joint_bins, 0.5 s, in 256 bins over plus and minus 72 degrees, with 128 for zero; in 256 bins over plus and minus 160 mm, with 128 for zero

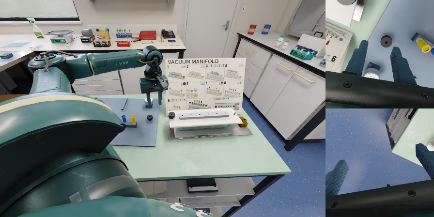R joints 151 25 -119 87 -38 97 -130, 397 -126 442, 0 0 -100, 0 100 0, 110. L joints 82 84 -81 106 -91 90 -96, 388 444 139, 0 0 -100, -89 46 0, 38. Torso joints 475. Base. Head 47 40. Camera 87 63 512, 52 56 -64, 74 -68 0

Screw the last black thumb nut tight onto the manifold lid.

128 128 128 128 128 128 128 255 122 137 130 120 129 124 194 88 128 128 128 128 128 128
